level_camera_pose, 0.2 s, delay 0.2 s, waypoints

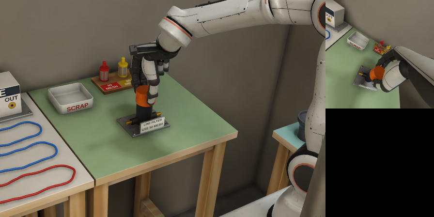R 12 763 1272, 2 100 -1, -40 1 92, 48, tips 22 31 177, 34 100 178, 9 100 178, -15 61 79, -31 60 72. Camera 873, 4 54 84, 100 -8 0
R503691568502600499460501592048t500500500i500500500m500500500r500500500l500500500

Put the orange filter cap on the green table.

R502691568500600500460500592033t503538489i497481495m499481493l501499501
